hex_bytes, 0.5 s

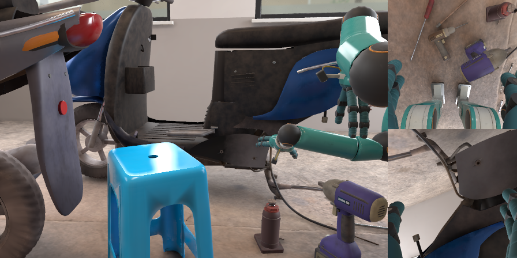R 323 356 1158, 9 47 88, -91 -32 26, 126, tips 0 -75 146, 12 74 147, -12 74 147. L 373 163 731, 0 100 0, 16 0 99, 126, tips 0 75 145, 12 -74 147, -12 -74 147. Camera 666, 0 23 97, 100 0 0

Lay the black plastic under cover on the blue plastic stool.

7947028324F895670C3BC8008D78048006F28058006F28058956427E6800800800000800800800800800800800800800
